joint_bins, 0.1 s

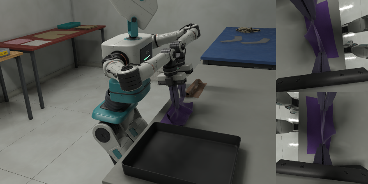R joints 100 55 -88 133 -88 93 -5, 360 -197 72, 16 -1 -99, 98 -11 16, 2. L joints 105 6 -93 106 96 -85 3, 363 -48 72, 15 -2 -99, -98 11 -15, 2. Torso joints 295. Base. Camera 638 -1414 661, -34 86 -38, 94 35 -4

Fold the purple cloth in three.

125 130 128 130 131 127 129 0 126 127 128 131 129 128 132 2 128 128 128 128
